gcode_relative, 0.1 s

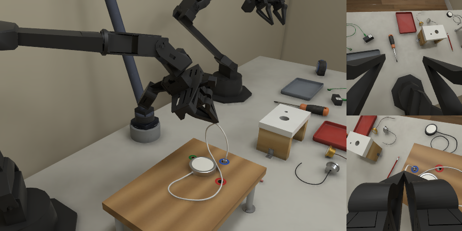R 315 -134 217, 43 39 -82, 41 -89 -21, 0. L 224 503 314, 55 -28 -79, -31 -94 11, 66. Camera 588 -669 540, -51 72 -47, 82 58 0

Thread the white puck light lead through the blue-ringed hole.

T1 G91 G1 X-2.0 Y-4.1 Z-0.6 A0.4 B0.2 C0.1 S0.1
